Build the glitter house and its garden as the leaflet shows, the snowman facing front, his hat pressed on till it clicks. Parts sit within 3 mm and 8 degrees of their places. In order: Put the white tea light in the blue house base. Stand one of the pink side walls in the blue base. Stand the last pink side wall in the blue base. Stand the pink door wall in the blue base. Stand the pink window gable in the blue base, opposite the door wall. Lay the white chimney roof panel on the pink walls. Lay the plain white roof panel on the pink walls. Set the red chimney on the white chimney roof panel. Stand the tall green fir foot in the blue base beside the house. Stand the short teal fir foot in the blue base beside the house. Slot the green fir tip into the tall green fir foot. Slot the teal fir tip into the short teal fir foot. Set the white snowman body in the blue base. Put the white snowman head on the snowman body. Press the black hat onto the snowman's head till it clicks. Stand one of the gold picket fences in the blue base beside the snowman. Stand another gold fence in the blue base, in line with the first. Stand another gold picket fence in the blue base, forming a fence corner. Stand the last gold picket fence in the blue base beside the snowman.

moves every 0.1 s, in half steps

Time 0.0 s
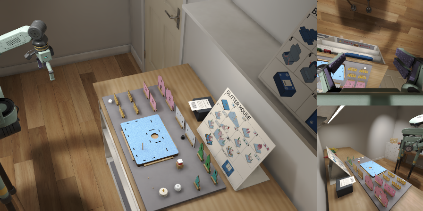C542 R366772604500600500445500584120e286754603

hold
B503499499
B511495495
B523490489
B534485484
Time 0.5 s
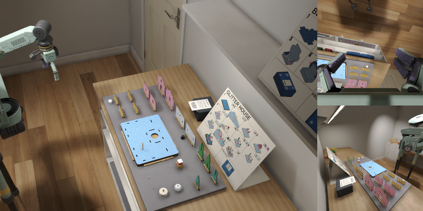C542 R374772603501600500447500585120e293754604

B543481480
B551477477
B555475475
B557474474
B560473472
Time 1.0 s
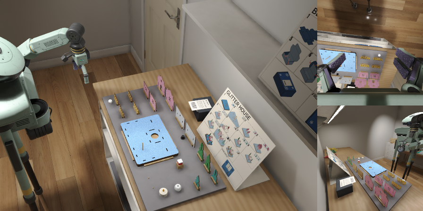C542 R410772599500600500454500589120e331754606

B558474473
B553476475
B548478478
B541482481
B532486485
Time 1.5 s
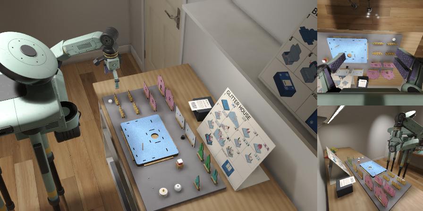C542 R451772590500600500463500593120e370754606

B521491490
B510496496
hold
hold
hold
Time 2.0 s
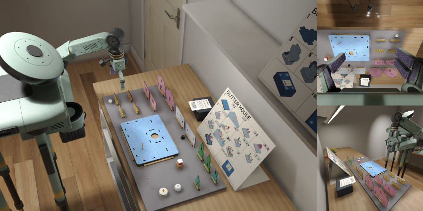C542 R455772589500600500464500593120e378754605

hold
hold
hold
E501501
E513514
E536538
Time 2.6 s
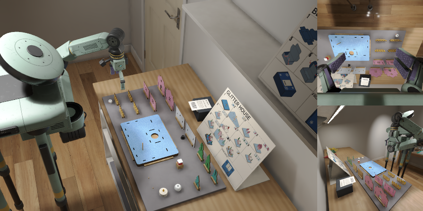C542 R455772589500600500464500593120e378754605

E559563
E567572
E554559
hold
hold
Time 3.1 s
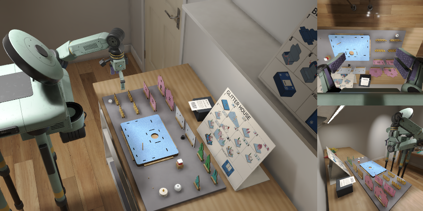C542 R455772589500600500464500593120e378754605

hold
hold
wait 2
R501500498
R507496488500498500500
R514498473500496500460e521498506
